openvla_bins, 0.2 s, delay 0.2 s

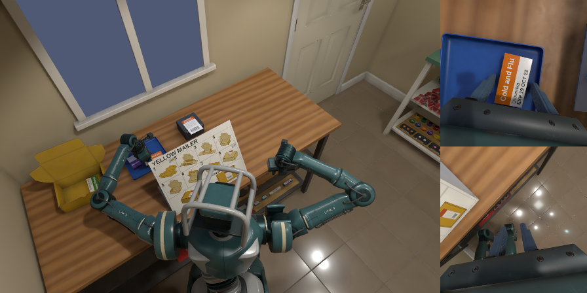R 258 115 1266, 3 43 90, 100 -6 -1, 28. L -360 64 1501, 33 44 83, 47 69 -55, 74. Base. Camera 2095, -5 -61 -79

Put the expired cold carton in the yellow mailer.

128 128 128 128 128 128 65 128 128 128 128 128 128 171 128 128 128
